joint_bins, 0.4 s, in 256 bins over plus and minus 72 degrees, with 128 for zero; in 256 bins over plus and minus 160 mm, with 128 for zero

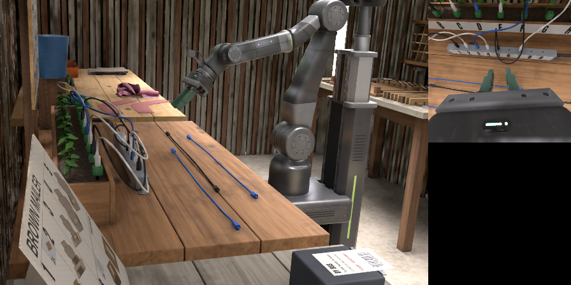R joints -4 -6 109 8 31 -12, 464 -23 980, 70 12 -70, 17 -98 1, 26. Torso joints 277. Base. Camera 843 1543 1275, -30 -92 -25, -95 30 5

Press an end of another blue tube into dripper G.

133 139 113 132 174 93 61 128 128 128 128
